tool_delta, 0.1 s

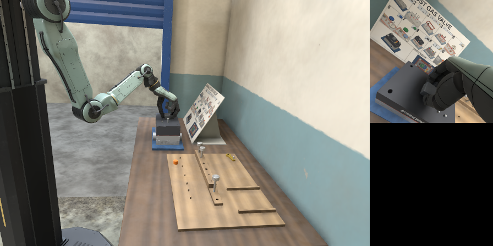R -67 403 1292, 2 100 0, 99 -2 13, 27, tips 20 32 149, 31 77 150, 8 78 150, -13 51 68. Base. Camera 1343, 2 32 95, 100 -7 0

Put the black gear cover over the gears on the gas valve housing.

R500500499500500500501t500499500i500501500m500501500r500499500 B500500500
